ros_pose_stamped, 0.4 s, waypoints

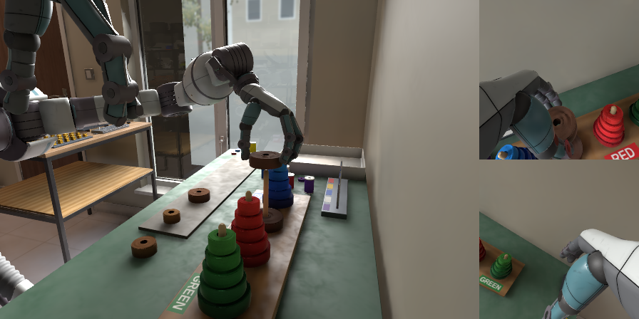R 784 -229 1215, 0 0 -100, 100 0 0, 119, tips 21 -14 152, 30 130 154, 6 130 155. L 881 192 1051, -1 -33 -95, -100 2 0, 71, tips 21 -11 153, 30 -102 155, 5 -103 155. Base. Camera 1054 -469 1246, -32 90 -29, 94 33 -1
right_pose: {position: {x: 0.7841, y: -0.2294, z: 1.2146}, orientation: {x: -0.707, y: -0.707, z: 0.000, w: 0.000}}
right_gripper: {position: 0.1190}
right_thumb: {thumb_x: 0.0213, thumb_y: -0.0136, thumb_z: 0.1519}
right_index: {index_x: 0.0299, index_y: 0.1296, index_z: 0.1536}
right_middle: {middle_x: 0.0058, middle_y: 0.1303, middle_z: 0.1545}
left_pose: {position: {x: 0.8807, y: 0.1924, z: 1.0510}, orientation: {x: 0.690, y: -0.705, z: 0.116, w: 0.117}}
left_gripper: {position: 0.0712}
left_thumb: {thumb_x: 0.0212, thumb_y: -0.0109, thumb_z: 0.1530}
left_index: {index_x: 0.0301, index_y: -0.1016, index_z: 0.1547}
left_middle: {middle_x: 0.0053, middle_y: -0.1032, middle_z: 0.1545}
base: {forward: 0.0000, left: 0.0000, turn_left: 0.000}

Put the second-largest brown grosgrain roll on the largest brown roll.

right_pose: {position: {x: 0.7845, y: -0.2299, z: 1.2142}, orientation: {x: -0.707, y: -0.707, z: 0.000, w: 0.000}}
right_thumb: {thumb_x: 0.0212, thumb_y: -0.0135, thumb_z: 0.1519}
right_index: {index_x: 0.0300, index_y: 0.1295, index_z: 0.1536}
right_middle: {middle_x: 0.0057, middle_y: 0.1302, middle_z: 0.1545}
left_pose: {position: {x: 0.8815, y: 0.1928, z: 0.9786}, orientation: {x: 0.690, y: -0.705, z: 0.116, w: 0.117}}
left_gripper: {position: 0.0565}
left_thumb: {thumb_x: 0.0216, thumb_y: -0.0289, thumb_z: 0.1515}
left_index: {index_x: 0.0301, index_y: -0.0906, index_z: 0.1539}
left_middle: {middle_x: 0.0057, middle_y: -0.0950, middle_z: 0.1535}
base: {forward: 0.0001, left: -0.0001, turn_left: 0.000}
